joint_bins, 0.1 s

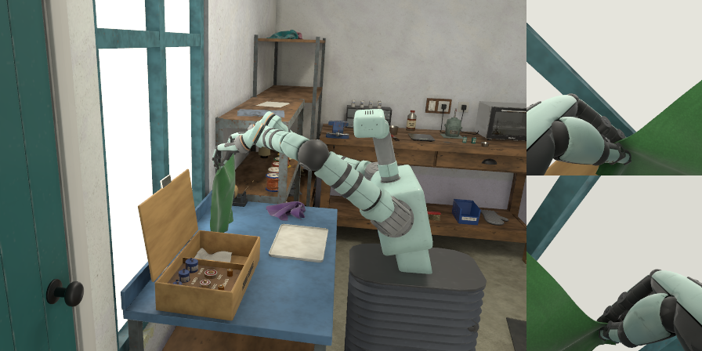R joints 102 49 -38 81 79 -99 75, 708 -144 317, 34 10 -93, 94 1 34, 0, tips 10 35 105, 18 40 105, 3 39 105. L joints 143 44 -106 73 99 -61 86, 708 32 317, 34 -10 -94, -94 0 -34, 0, tips 11 -34 106, 19 -42 106, 2 -41 106. Torso joints 130. Base. Camera 291 1589 758, 16 -95 -28, -98 -17 3

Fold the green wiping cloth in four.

128 128 128 128 128 128 128 0 128 128 128 128 128 128 128 128 128 128 128 128 128 128 128 128 0 128 128 128 128 128 128 128 128 128 128 128 128 128
